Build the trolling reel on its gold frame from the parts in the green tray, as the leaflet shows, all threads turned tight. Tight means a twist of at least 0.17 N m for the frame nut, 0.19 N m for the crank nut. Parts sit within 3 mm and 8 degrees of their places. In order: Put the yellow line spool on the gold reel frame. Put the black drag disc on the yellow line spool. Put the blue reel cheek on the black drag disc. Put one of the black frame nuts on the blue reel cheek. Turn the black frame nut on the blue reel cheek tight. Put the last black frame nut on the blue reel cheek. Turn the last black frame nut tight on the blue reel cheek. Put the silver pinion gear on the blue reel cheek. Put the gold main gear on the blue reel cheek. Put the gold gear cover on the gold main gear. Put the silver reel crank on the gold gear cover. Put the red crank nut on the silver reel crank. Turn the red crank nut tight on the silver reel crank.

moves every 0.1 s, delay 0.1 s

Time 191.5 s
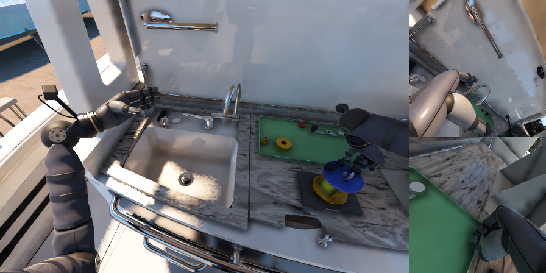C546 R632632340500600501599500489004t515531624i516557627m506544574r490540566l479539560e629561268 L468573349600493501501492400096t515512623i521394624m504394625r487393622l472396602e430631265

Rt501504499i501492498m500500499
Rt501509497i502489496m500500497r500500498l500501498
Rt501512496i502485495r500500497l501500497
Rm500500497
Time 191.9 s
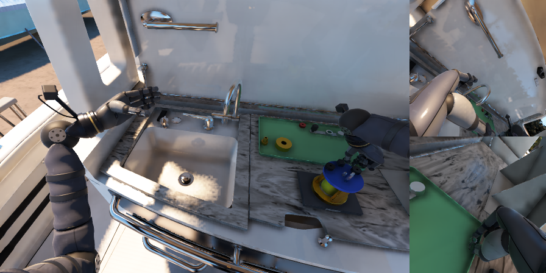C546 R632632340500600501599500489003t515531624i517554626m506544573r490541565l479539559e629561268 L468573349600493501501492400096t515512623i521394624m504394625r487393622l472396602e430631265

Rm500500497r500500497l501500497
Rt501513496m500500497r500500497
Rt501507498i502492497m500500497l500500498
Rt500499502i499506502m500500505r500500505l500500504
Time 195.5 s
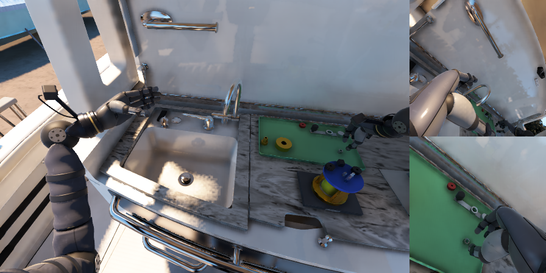C546 R631623355500600500521500598012t515528624i515566625m506544574r490540566l479539559e637557253 L468573349600493501501492400096t515512623i521394624m504394625r487393622l472396602e430631265

hold
R500506499e500498501
R500513499
R499517500
R499518500
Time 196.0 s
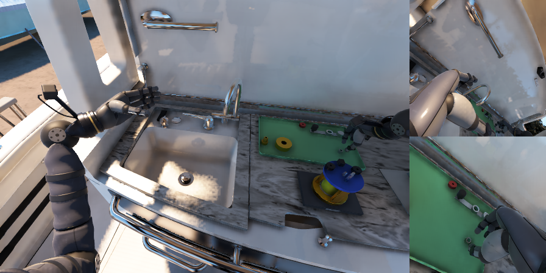C546 R631625355500600500521500598012t515528624i515566625m506544574r490540566l479539559e637557253 L468573349600493501501492400096t515512623i521394624m504394625r487393622l472396602e430631265

R500516500
R500511500
R500506499
hold
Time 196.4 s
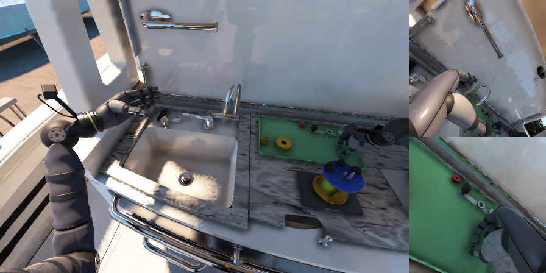C546 R631632355500600500521500598012t515528624i515566625m506544574r490540566l479539559e636559255 L468573349600493501501492400096t515512623i521394624m504394625r487393622l472396602e430631265

hold
Rt500503500i500496500
Rt500504500
Rt500504500i501495500
Rt500504500i501495500
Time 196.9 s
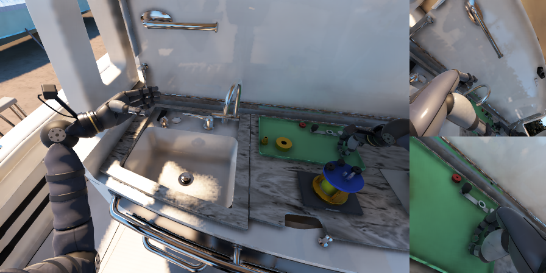C546 R631632355500600501521499598008t515531624i515563626m506544574r490540566l479539559e636559255 L468573349600493501501492400096t515512623i521394624m504394625r487393622l472396602e430631265

Rt500504500i501495500
Rt500504500i500494500
Rt499504500i500494500
Rt500502499i500496498
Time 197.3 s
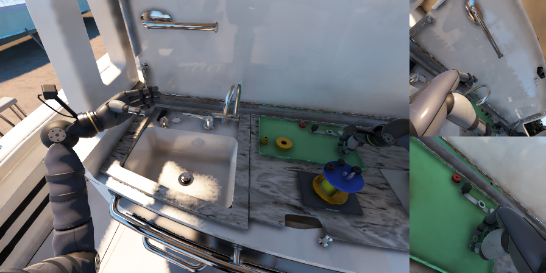C546 R631632355500600501521499598002t515534625i516559626m506544574r490540566l479539559e636559255 L468573349600493501501492400096t515512623i521394624m504394625r487393622l472396602e430631265

Rt500506498i501493497m500500498r500500499l500500499
Rt502511496i502489495m500500497r500500497l500500497
Rt502512496l501500497
Rm500500497r500500497
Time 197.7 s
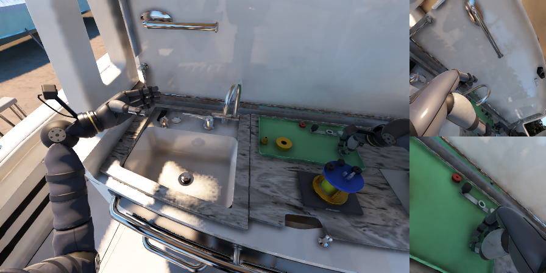C546 R631632355500600501521500598001t515535624i516557625m506544573r490540565l479539558e636559255 L468573349600493501501492400096t515512623i521394624m504394625r487393622l472396602e430631265

Rm500500497r500500497l501501498
Rm500500497l500500498
Rm500500497r500500497l500500498
R500499500m500500497r500500497l500500498
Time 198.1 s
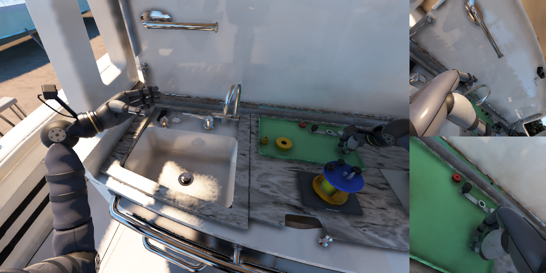C546 R631632355500600500521500598001t515535624i516557625m506544569r490540561l479540555e636559255 L468573349600493501501492400096t515512623i521394624m504394625r487393622l472396602e430631265

R500493500
R500484500m500500497r500501498l500501498
R498471498500495500500
R496462495500488500500
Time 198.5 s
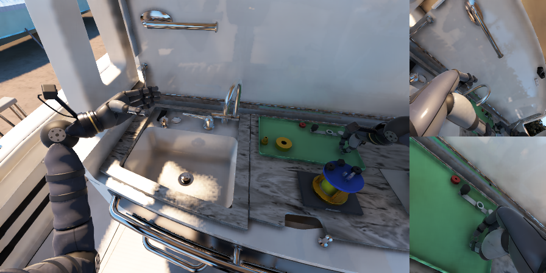C546 R631627354500600500520500598001t515535624i516558625m506544565r491541558l479540552e637557253 L468573349600493501501492400096t515512623i521394624m504394625r487393622l472396602e430631265

R492462490500480500500m500501498r499501499l500501499
R488467485500473500500
R486473481500469500500e505494485
R484477478500469500500m500500499r500501499e503495486
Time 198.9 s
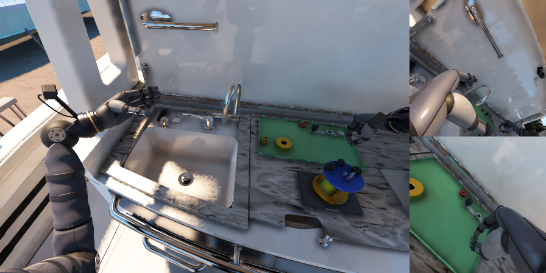C546 R628613350500600501493499600001t515535624i516558625m506545563r490542557l478541551e639555247 L468573349600493501500492400096t515512623i521394624m504394625r487393622l472396602e430631265

R481482476500469500500e502498488
R480485475499469501500e502500490
R479487474499469501500e502500493
R479489473500469501500e501499494
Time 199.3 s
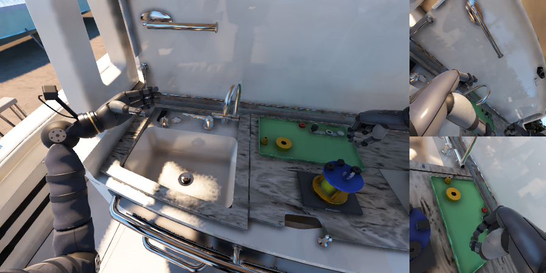C546 R618604339500600501443499582001t515535624i516558625m506545563r490542556l478541551e641554241 L468573349600493501501492400096t515512623i521394624m504394625r487393622l472396602e430631265

R479491472499469500500
R479490472499469500500
R478492472499469500500
R478495471499471500500
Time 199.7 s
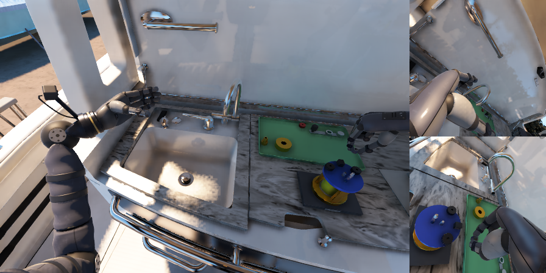C546 R609599326500600502411499547001t515535624i516558625m506545563r490542556l478541551e641554240 L468573349600493501501492400096t515512623i521394624m504394625r487393622l472396602e430631265

R479500473499477501500
R482505476499485501500
R489509484499492500500
R495510493499497500500
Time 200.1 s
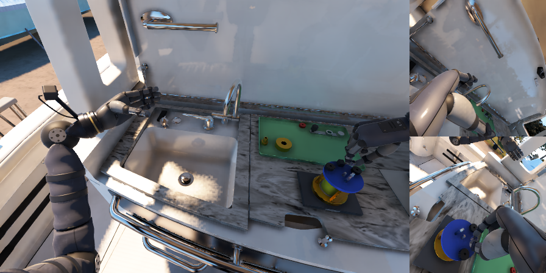C546 R600600315500600501402499518001t515535624i516558625m506545563r490542556l478541551e641555237 L468573349600493501500492400096t515512623i521394624m504394625r487393622l472396602e430631265

R498507498499499500500
hold
hold
R500500500
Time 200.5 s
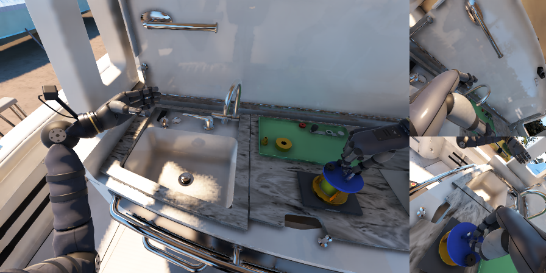C546 R600602314500600501401500516001t515535624i516558625m506545563r490542556l478541551e641555237 L468574349600493501501492400096t515512623i521394624m504394625r487393622l472396602e430631265

R500501500
R500504500
R501507501500500501500
R501508501
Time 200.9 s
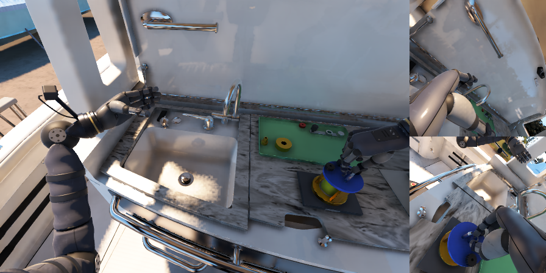C546 R600604315499600501401499516001t515535624i516558625m506545563r490542556l478541551e641555237 L468574349600493501501492400096t515512623i521394624m504394625r487393622l472396602e430631265

R500507500
R499508499
R500508500
R500505500
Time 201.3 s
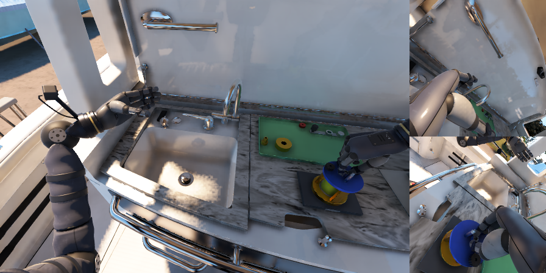C546 R600607315499600501401499516001t515535624i516558625m506545563r490542556l478541551e641556238 L468574349600493501501492400096t515512623i521394624m504394625r487393622l472396602e430631265

hold
hold
Rt501508498i501492498
Rt500503499i500497499
Rt500499500i500501500
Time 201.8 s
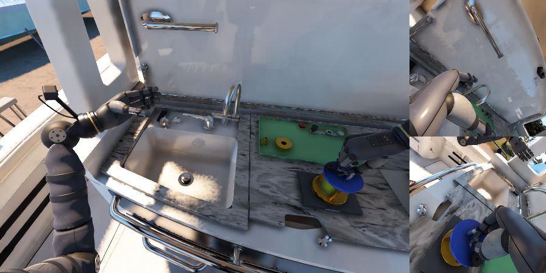C546 R600608315499600501401499516001t515535624i516558625m506545563r490542556l478541551e641556238 L468574349600493501501492400096t515512623i521394624m504394625r487393622l472396602e430631265

Rt500498500i500502500
Rt500497500i499503500
hold
hold
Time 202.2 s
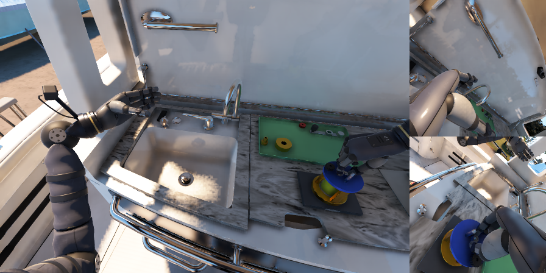C546 R600608315499600501401499516005t515533624i516560625m506545563r490542556l478541551e641556238 L468574349600493501501492400096t515512623i521394624m504394625r487393622l472396602e430631265

Rt501498500i500502500
R500499500i500503500
R500493500t501498500
R500484500t500499500m500500502r500499501l500499501
R500472501500501500500r500497503l501498503
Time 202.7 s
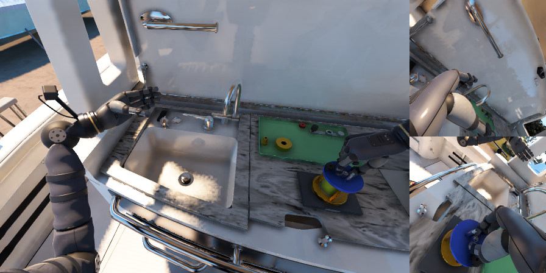C546 R600606315499600500401499516009t516531624i516563625m506545563r490542556l478541551e641556237 L468574349600493501501492400096t515512623i521394624m504394625r487393622l472396602e430631265

R498465503499502500500t499496500i499503500m500499507r500499506l500498505e499490504 Le500501500
R490476516496510501500i499503500m500497506r500499505
R483493530493519502500m500499507l500500502
R483505533492525503500i500501500m500500505r500500502l501500502
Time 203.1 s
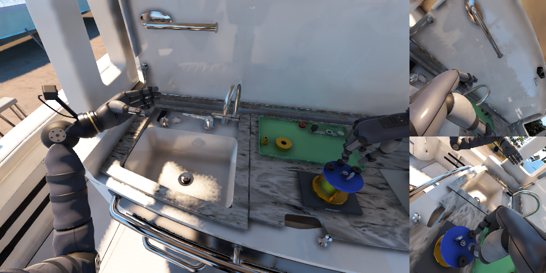C546 R598595318498600498403499523012t515528624i515566625m506543568r490540562l478539556e641553241 L468573349600493501501492400096t515512623i521394624m504394625r487393622l472396602e430631266

R486509528491528504500r500500502
R489511523491529505500m500500502r500500502
R489512522492529506500r500500502l500500502
R489512522493529507500m500500501r500500502e498501505
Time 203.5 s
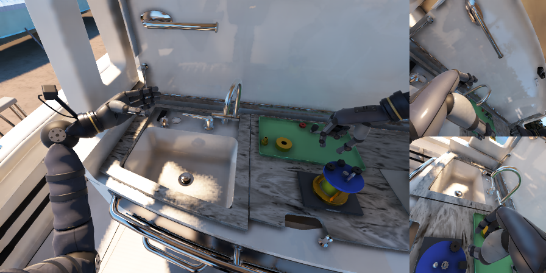C546 R591598330489598486420499560014t515527624i515567625m506543573r490540564l479539557e639553248 L468573349600493501501492400096t515512623i521394624m504394625r487393622l472396602e430631265

R489512523494529508500e498498505
R489512522495530509500l500500501
R489512521496530510500
R489513520497529510500
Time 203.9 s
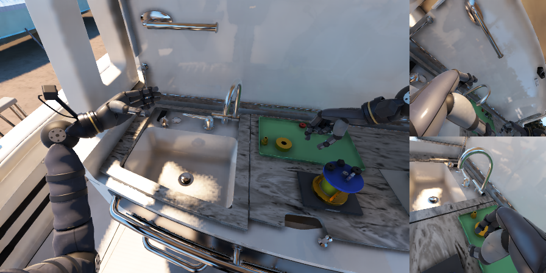C546 R586603340470594485454499589014t515527624i515567625m507543574r490540566l479539559e638553251 L468573349600493501501492400096t515512623i521394624m504394625r487393622l472396602e430631265

R489513520498529510500
R489513519499528509500
R489513517500527509500
R488513516501526509500
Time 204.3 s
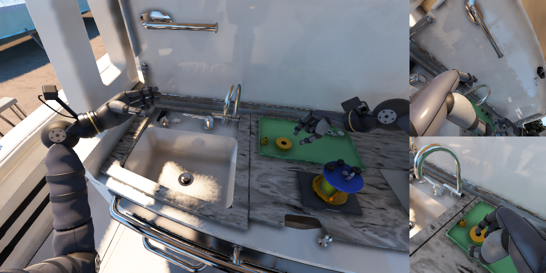C546 R580609351451587501502500600014t515527624i515567625m507543574r490540566l478539560e637554254 L468573349600493501501492400096t515512623i521394624m504394625r487393622l472396602e430631265

R488513514502525509500e497515507 Le500500501
R487515515503524509500e496527507
R485520517503523508500
R485519517503518506500
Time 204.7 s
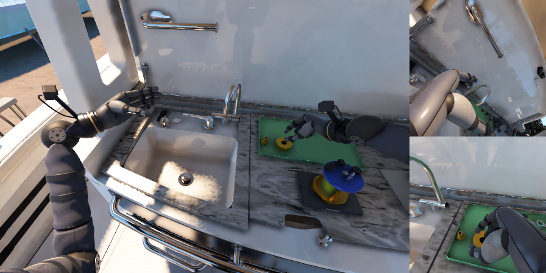C546 R574614357444581520534499594014t515527624i515567625m507543574r490540566l478539560e635560257 L468573349600493501501492400096t515512623i521394624m504394625r487393622l472396602e430631265

R488515512502510503500
R493510506501504501500
hold
hold
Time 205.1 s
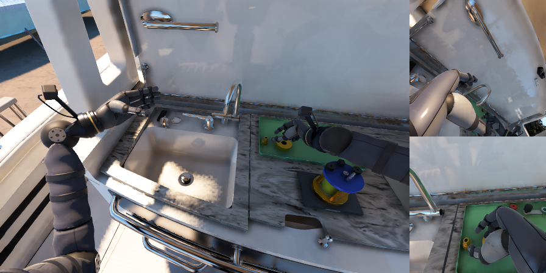C546 R569621363444577532549500587014t515527624i515567625m507543574r490540566l478539560e632568263 L468573349600493501501492400096t515512623i521394624m504394625r487393622l472396602e430631265

hold
hold
R496506502
R493511504
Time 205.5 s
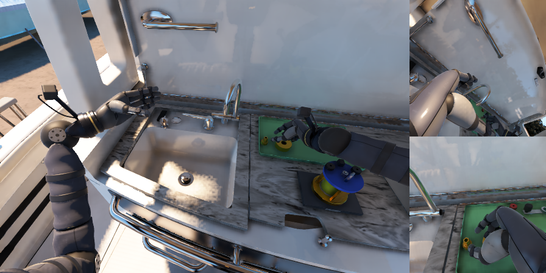C546 R569621363444576532550499587014t515527624i515567625m507543574r490540566l478539560e631569263 L468573349600493501501492400096t515512623i521394624m504394625r487393622l472396602e430631265

R490514506499499500500
R490514507
R491512505
R494508503
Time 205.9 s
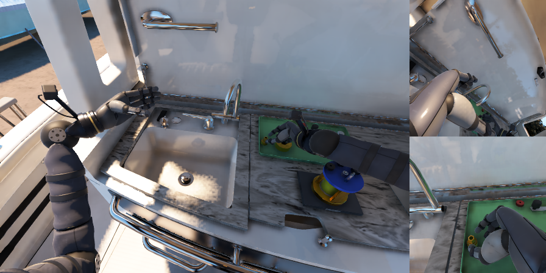C546 R565627366444577531549500587014t515527624i515567625m507543574r490540566l478539560e628573267 L468573349600493501501492400096t515512623i521394624m504394625r487393622l472396602e430631265

R497503501
R500501500
R500500500
Rt500503500i500497500
Ri500496500
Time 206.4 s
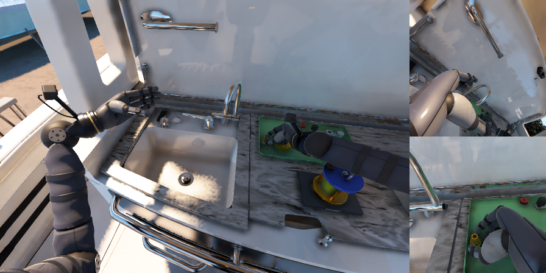C546 R564629366444577531549500587014t515527624i515567625m507543574r490540566l478539560e627574268 L468573349600493501501492400096t515512623i521394624m504394625r487393622l472396602e430631265

Ri500496500
Rt500503500i500496500
Ri500496500
Rt500503500i500495500
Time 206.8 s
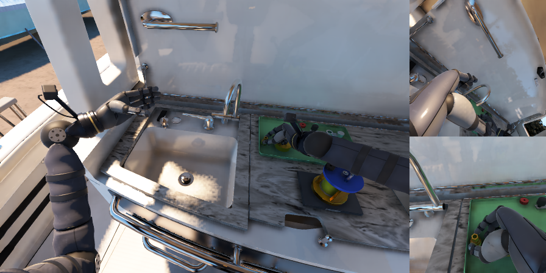C546 R564629366444577531549500587008t515530624i515562625m507543574r490540566l478539560e627574268 L468573349600493501501492400096t515512623i521394624m504394625r487393622l472396602e430631265

Rt500503501i501495500
Ri501495500
Rt500500499i500498499
Rt501505498i501494498m500500499r500500499l501500499
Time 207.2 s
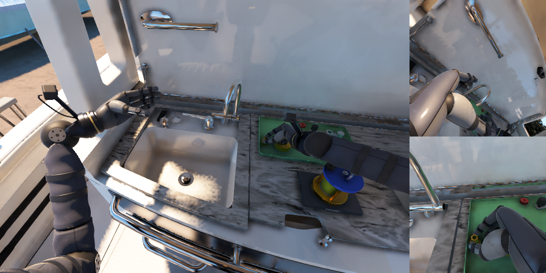C546 R564629366444577531549500587004t515532625i516559626m506543574r490540566l478539560e627574268 L468573349600493501501492400096t515512623i521394624m504394625r487393622l472396602e430631265

Rt501507497i501492497m500500497r500500497l501500497
Rt501508498
Rt501508498m500500497r500500497l501500497
Rm500500497r500500497l501500497
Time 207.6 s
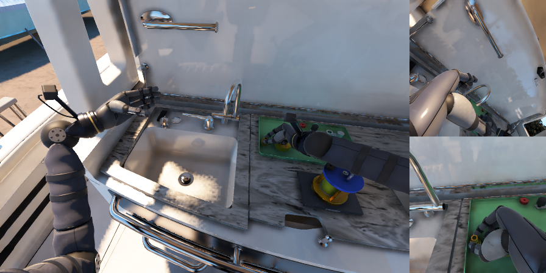C546 R564629366444577531549500587003t515532624i516557625m507543571r490540563l479539557e627574268 L468573349600493501501492400096t515512623i521394624m504394625r487393622l472396602e430631265

Rm500500497r500500497
R500499500t501506499i501495499m500500497r500500497l500500498
R500493500m500500497l500501498
R500484499m500500497r500501498
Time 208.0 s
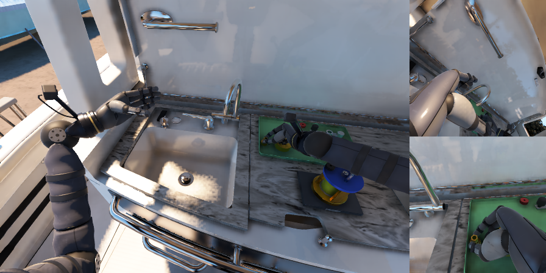C546 R564628366444577531549500587003t515533624i516558626m507544568r490540560l479539554e627574268 L468573349600493501501492400096t515512623i521394624m504394625r487393622l472396602e430631265

R502472497i501494498m500501498l500501499e506483497
R504461494500501500500r499502499l500501499e508477495
R510455484500502500500t501507498i501492497m500501498e514475484
R518455471500502500500t501509497i501491497r500501499l500501499
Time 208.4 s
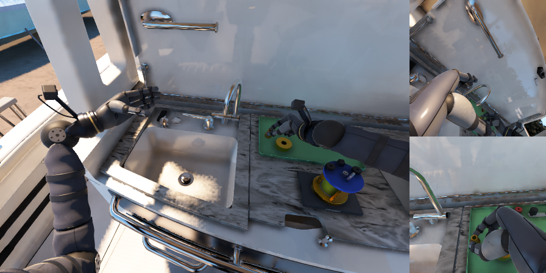C546 R566612363445577532550500586004t515533624i516557625m507545565r490541558l479541552e631564264 L468573349600493501500492400096t515512623i521394624m504394625r487393622l472396602e430631265

R524461460500503500500t501511496i501490496m500500498r500501498
R529469453500503500500t501512496i502489496
R531475451500503500500t501513496i502487495
R532480449500503500500r500501499l500500499
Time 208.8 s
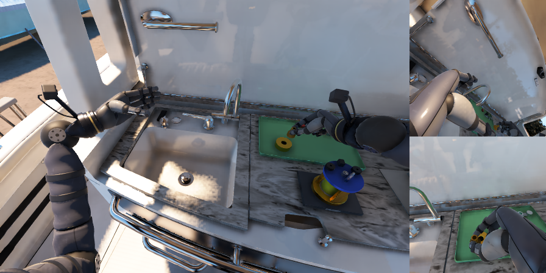C546 R576598346446577535554499584003t515533624i516557625m507545563r490542556l478541551e638559249 L468573349600493501500492400096t515512623i521394624m504394625r487393622l472396602e430631265

R532480449500503501500
R531481449499503501500t502513496
R529485452499503500500
R527489457500502500500
